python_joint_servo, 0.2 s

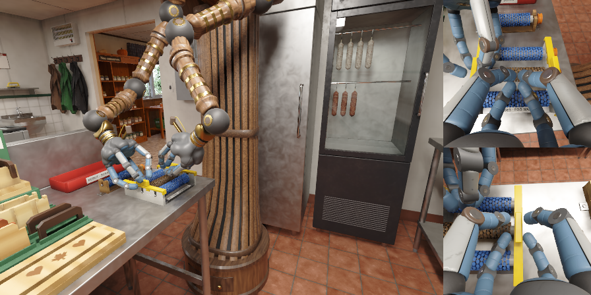R joints 42 30 -74 70 74 -62 59, 678 -23 75, 6 71 -70, 66 -56 -51, 39, tips 0 -29 179, 29 0 179, 0 29 179, -29 0 179. L joints -36 70 133 79 -53 -93 -27, 593 34 100, -9 -76 -64, -75 -37 55, 12, tips 0 15 179, 16 0 179, 0 -16 179, -16 0 179. Torso joints 664. Base. Camera 1252 544 390, -88 -39 -26, -40 92 -3
right.servo_j([0.731, 0.527, -1.289, 1.217, 1.290, -1.089, 1.031])
right.gripper.move(0.039)
right.move_thumb(0.000, -0.029, 0.179)
right.move_index(0.029, 0.000, 0.179)
right.move_middle(0.000, 0.029, 0.179)
right.move_ring(-0.029, 0.000, 0.179)
left.servo_j([-0.625, 1.218, 2.326, 1.381, -0.931, -1.626, -0.477])
left.gripper.move(0.012)
left.move_thumb(0.000, 0.015, 0.179)
left.move_index(0.016, 0.000, 0.179)
left.move_middle(0.000, -0.016, 0.179)
left.move_ring(-0.016, 0.000, 0.179)
torso.move(0.664)
base.move(0.000, 0.000, 0.000)

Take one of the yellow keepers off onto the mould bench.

right.servo_j([0.730, 0.524, -1.289, 1.212, 1.288, -1.082, 1.027])
right.gripper.move(0.030)
right.move_thumb(0.000, -0.026, 0.179)
right.move_index(0.024, 0.000, 0.179)
right.move_middle(0.000, 0.024, 0.179)
right.move_ring(-0.025, 0.000, 0.179)
left.servo_j([-0.643, 1.145, 2.297, 1.318, -0.843, -1.615, -0.436])
left.move_middle(0.000, -0.016, 0.178)
